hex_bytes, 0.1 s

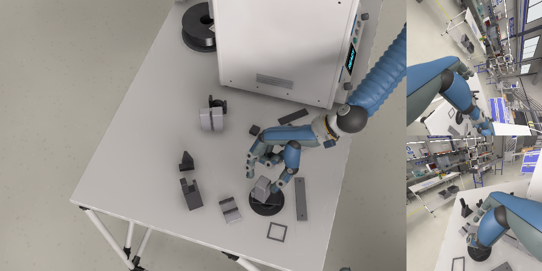R 70 1248 616, -39 76 -52, -79 2 62, 34, tips 26 33 198, 27 117 200, 11 70 119, -18 65 106. L 137 1063 239, -30 -3 95, 88 -40 26, 154, tips 26 17 196, 37 -167 198, 7 -168 200, -22 -169 194. Camera 2386, -7 85 53, 100 9 0

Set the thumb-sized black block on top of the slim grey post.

84B8097827807FA8A0C85800800800800800800800800800800800800800800800800800800000800800800800800800800800800800800800
